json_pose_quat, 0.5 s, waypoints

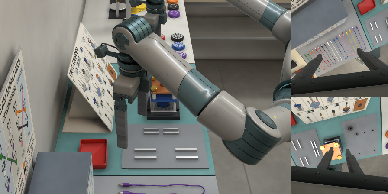R 626 -120 1034, -1 0 -100, -2 -100 0, 45. L 452 560 1212, 0 0 -100, 0 -100 0, 128. Base. Camera 105 1450 1979, 27 -77 -58, -94 -34 1
{"right": {"position": [0.626, -0.120, 1.034], "rotation": [0.001, -1.000, 0.011, 0.003], "gripper": 0.045}, "left": {"position": [0.452, 0.560, 1.212], "rotation": [0.000, 1.000, 0.001, -0.001], "gripper": 0.128}, "base": [0.000, 0.000, 0.000]}

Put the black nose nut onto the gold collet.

{"right": {"position": [0.702, -0.175, 0.924], "rotation": [0.002, -0.953, -0.302, 0.001]}}
